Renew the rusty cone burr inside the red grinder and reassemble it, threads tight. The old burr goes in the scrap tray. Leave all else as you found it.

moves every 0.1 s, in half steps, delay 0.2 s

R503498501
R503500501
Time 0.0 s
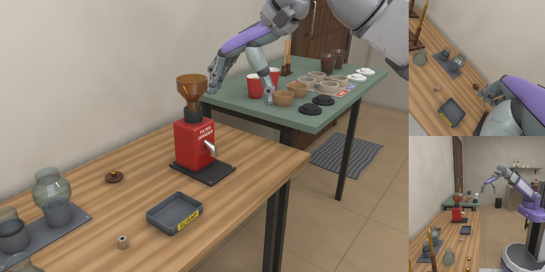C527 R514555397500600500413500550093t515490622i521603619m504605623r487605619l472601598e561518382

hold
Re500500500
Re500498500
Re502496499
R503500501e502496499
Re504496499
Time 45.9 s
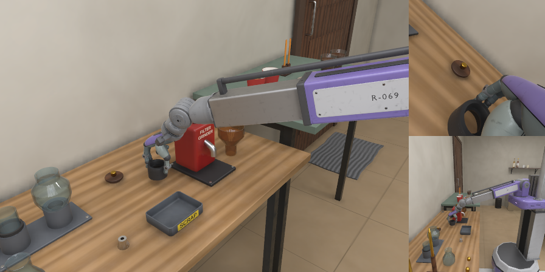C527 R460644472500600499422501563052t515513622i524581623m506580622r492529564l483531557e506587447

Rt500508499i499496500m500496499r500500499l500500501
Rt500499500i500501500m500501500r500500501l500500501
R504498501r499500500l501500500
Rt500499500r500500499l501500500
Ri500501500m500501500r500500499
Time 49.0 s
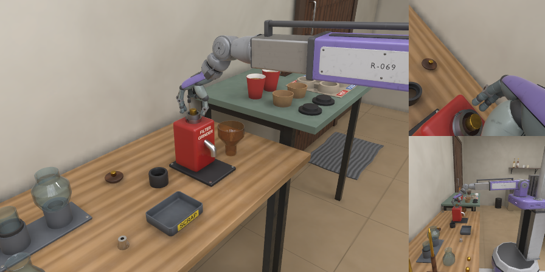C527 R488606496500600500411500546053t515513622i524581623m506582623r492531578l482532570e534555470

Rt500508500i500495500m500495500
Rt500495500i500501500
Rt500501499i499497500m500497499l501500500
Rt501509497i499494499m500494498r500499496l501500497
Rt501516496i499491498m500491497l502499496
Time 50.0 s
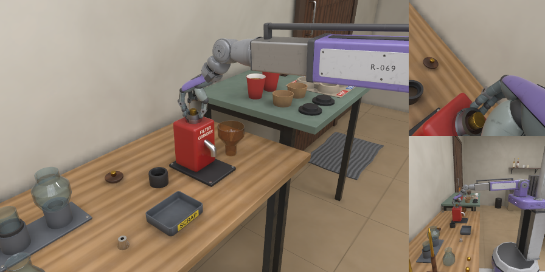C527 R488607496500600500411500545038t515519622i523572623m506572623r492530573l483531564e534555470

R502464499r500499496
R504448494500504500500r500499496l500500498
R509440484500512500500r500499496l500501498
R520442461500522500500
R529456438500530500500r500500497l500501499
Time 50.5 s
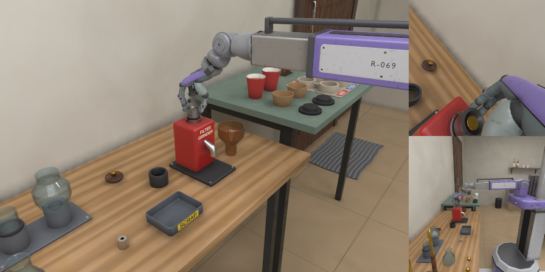C527 R488599495500600500412500547037t515519622i523571623m506571623r492528568l483530559e534547468

R539478420500536500500
R542500410500538500500
R542516410500538500500r499501498l501500500
R539530415499538498500
R537544421499538498500
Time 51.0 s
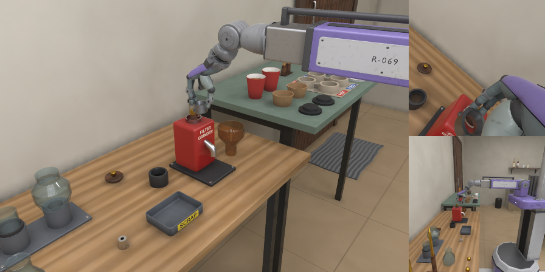C527 R496594478500600500428500570037t515519622i524572623m506572623r492528565l483531557e541544445

R534558428500538500500
R528572441500538500500
R521582452498540501500
R517590464498540501500
R512594474500538500500
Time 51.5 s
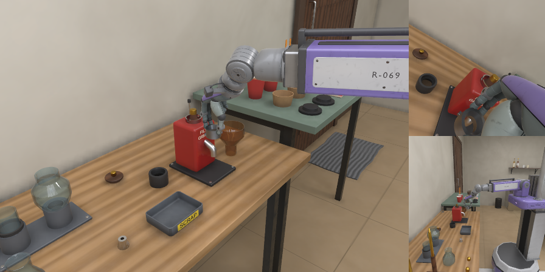C527 R504608460500600501455499589037t515519622i524572623m506572623r492529564l483531557e543557425

R510596486499538498500
R505596492497538499500
R503598497498538501500
R502590499500532500500
R503576501500520500500
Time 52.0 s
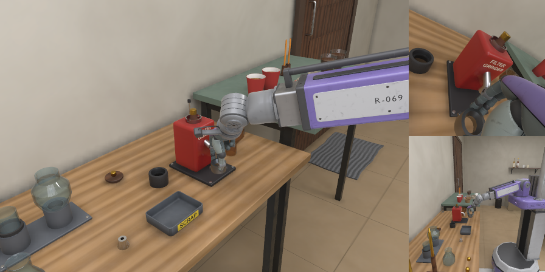C527 R506633455500600500487500599037t515519622i524572623m506572623r492529564l483531557e536577420

R501554502500510500500
R501536502
R502522499t501510498i500494499m500494498r500500499
R502508499t500502500i500499500m500499500r500500499l501500500
R502500499500498500500t500499500i500501500m500501500r499500500l499500500
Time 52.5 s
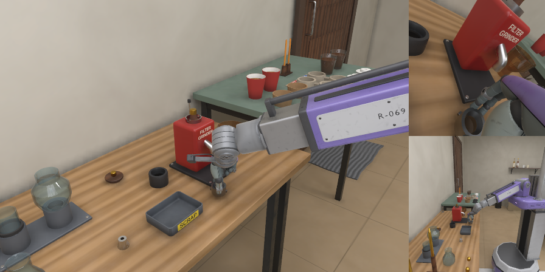C527 R506649455500600500501500600037t515519622i524572623m506572623r492529564l483531557e532589420

Rr499500500l500500501
Rt500499500i500501500m500501500r500501500l501500500
Ri500501500m500501500r501500500l501500500
Rt500496500i499504500m500504500
Rt500494500i500509500m500509500r500500503l500499504
R501492502t500495500r499501506l500500509
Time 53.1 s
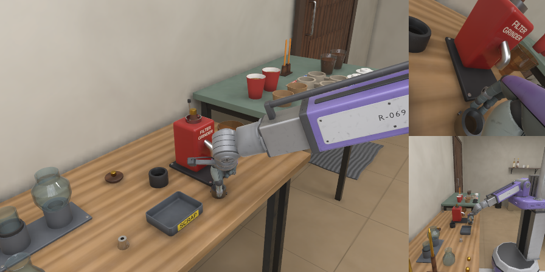C527 R506649455500600500500500600044t515516622i524575623m506575623r492529565l483531556e532589420

R501474502t500499500i500504500l500500508
R503452501498502501500t500501500l500502508
R503424501500510500500r500501503
R501406502500518500500t500502500i500499500m500497500r500501506l500502506
R499398503500528500500t500505500i500496500m500493500
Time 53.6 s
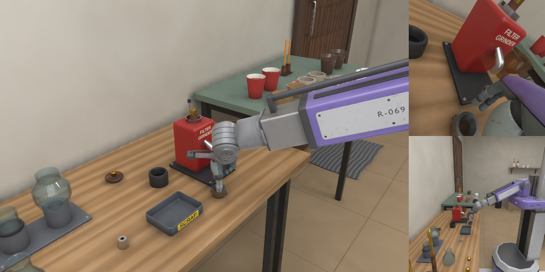C527 R506641455500600500502500600054t515513622i524582623m506582623r492530573l482531566e532582420

R498398507500536500500t500508500i500492500m500490500
R494398517500540500500t500510500i500490500m500494500
R489400528500540500500i500496500m500495500
R485406540499540498500i500496500
R480414550499540498500t500498499i500496499m500496499r500500499
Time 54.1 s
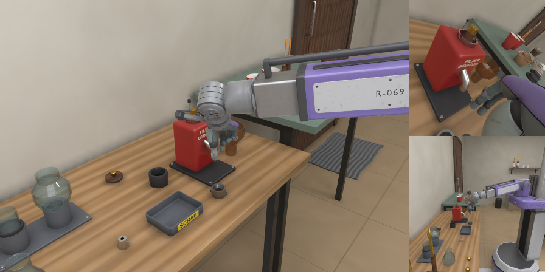C527 R505615458499600500531500595034t515523622i524572623m506573623r492531578l482532570e524562422

R474422563500540500500t500499500i500498500m500499500r499500500
R469436573500540500500t500501500
R466450583500540500500
R464464588502540499500
R461474593502538499500
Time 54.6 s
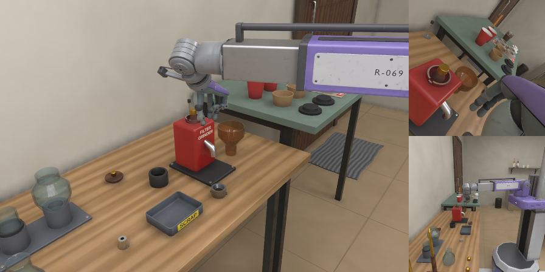C527 R498598474500600499562501579031t515524622i524570623m506570623r491531578l482532570e507547440

R462486588500536500500
R467498580500532500500
R478512561500524500500
R489530534503514501500
R498540513503508501500
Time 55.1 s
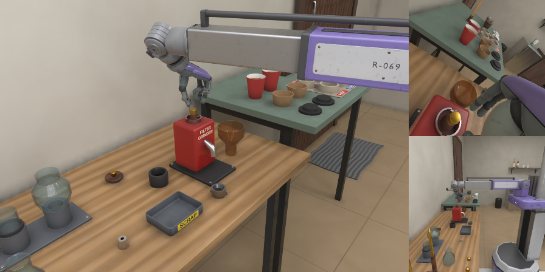C527 R489595494500600499582500558031t515524622i524570623m506570623r491531578l481532570e491545463

R501540502
R503530501t500502500i500495500m500496500
R502514499t500506500i500493500m500494500
R502502499500498500500t500504500i500492499m500494499
Rt500504500m500494499
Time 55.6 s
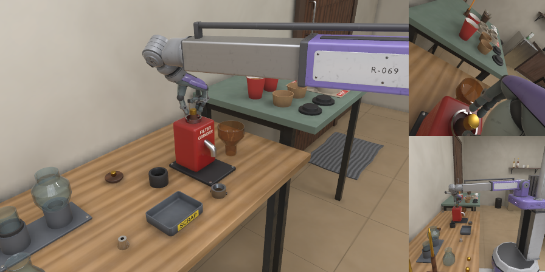C527 R488604496500600500584500555025t515527622i524566623m506567623r491531578l481532570e489553465

Rt500504500m500496500
Rt500504500i500501500
Rt500501500m500501500
Rt500505498i499497499m500498498r501500498l501500499
Rt501507497m500496498r501499496l502499496
Rt501506498m500497499
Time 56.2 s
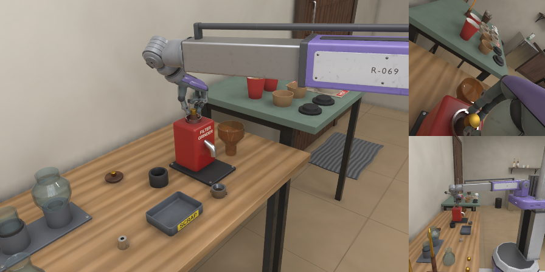C527 R488604496500600500583500555015t515532621i523563622m506562622r492531577l482532569e489553465

Rt501506498m500497499r500499496l502499496
R504496501500498500500t501509497i500496499m500496498r500499496l501499496
R504496501498464501500t502515494i499492498m500492497r500499496l501499496
R504496501498418501500t502519492i499490498m499491496r500499496l501500496
R504496499500390500500t502520492i498490498m499491497r500499496l501500497
R502496499501382502500t502522491i498488497m499490496r500499496l501500497
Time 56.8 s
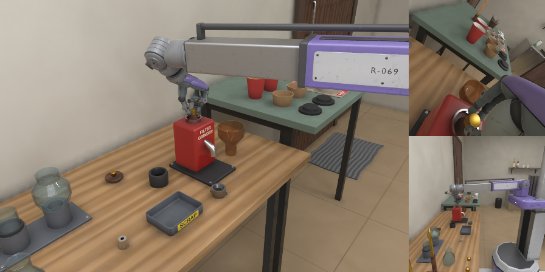C527 R488604496500600499566501575013t516533621i524562622m506560622r492529571l483530562e495552461

R503496501501380502500t502524489i498486496m500489495r500499496l500500497
R504496501501380502500t501524489r500499496
R504496499501380502500t500522490i498488496m500491495r500500496
R502496499499380503500t499519492i497490497m500492496l500501499
R502496499499378503500t499516493i497491497m500492497
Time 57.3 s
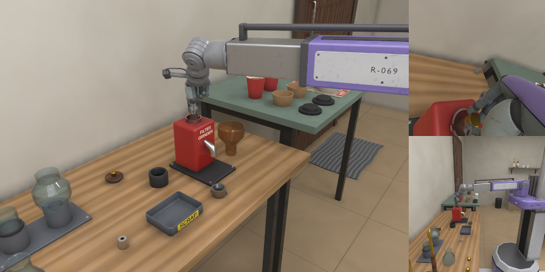C527 R489604496502600499471501596011t517534621i525561623m505560622r492528566l483530558e521552457

R503494501499380504500t499515494m501492497r499501498
R503496501499380504500
R502496499499380503500m500492497
R502496499499380503500
R502494499496380501500t499517493i499489497m500491496
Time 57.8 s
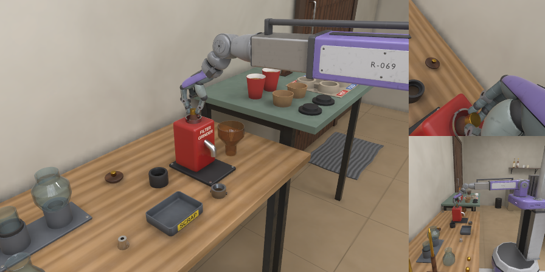C527 R489604496502600501403501523012t516534621i523562622m506560622r492529564l483531556e534552476

R502494499496380501500t500519492i498488497m500490496
R501496497496378501500t500520491m500489495
R501496497498380501500i498489497
R502496499497380499500t500517493i499491497m500492496r500500499
R502494499499380498500t500507498i500497499m500497499
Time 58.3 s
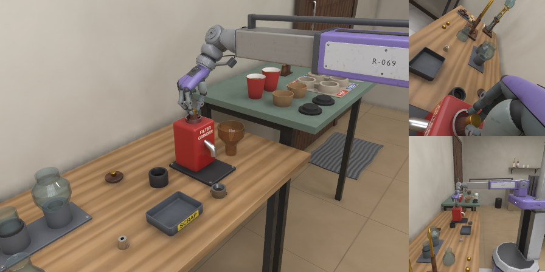C527 R489604496500600501431500428011t515534621i523560622m505560622r492529564l483531556e523552500

R501494497499384498500t501500500i500501500m500501500r499500500
R501494497499418498500t501500500r499500500
Rt500500499i499501500m500501500r500500499
R502498499500528500500i499502500m500501500r500500499
R502500499500582500500t499500499i500503500m500502500
